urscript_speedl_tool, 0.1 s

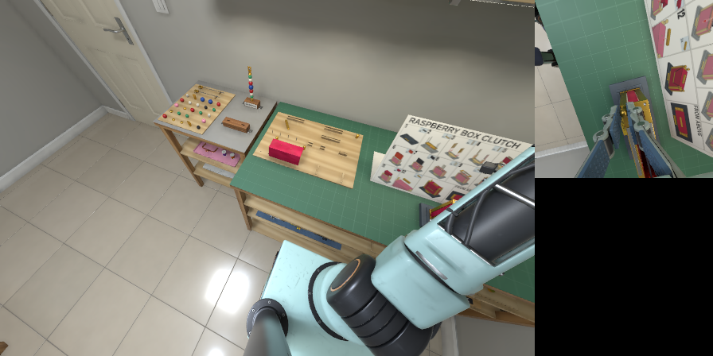R 658 562 225, -1 100 1, 38 0 93, 13. Base. Camera 720, 0 85 52, 100 0 0

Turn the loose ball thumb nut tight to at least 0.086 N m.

speedl(in_tool([0.000, 0.000, 0.000, -0.02, 0.01, 2.18]), a=5)
rq_move(255)
set_base([0.000, 0.000, 0.00])
